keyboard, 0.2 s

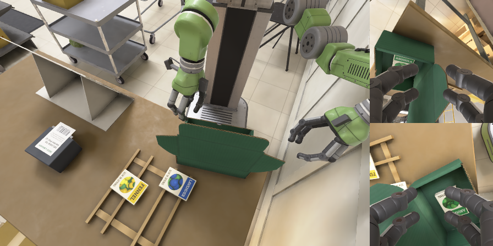R 5 479 356, -8 98 -16, 65 17 74, 34, tips 18 -25 147, 18 25 147, -18 25 147, -18 -24 147. L 319 482 233, -52 85 -9, 15 -2 -99, 34, tips 18 26 147, 18 -25 147, -18 -25 147, -18 24 147. Base. Camera 1460, 0 84 54, 100 0 0

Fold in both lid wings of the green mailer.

R> a29 r21 s24 k1 q8 j1 L> a16 r21 s19 k3 e7 j3
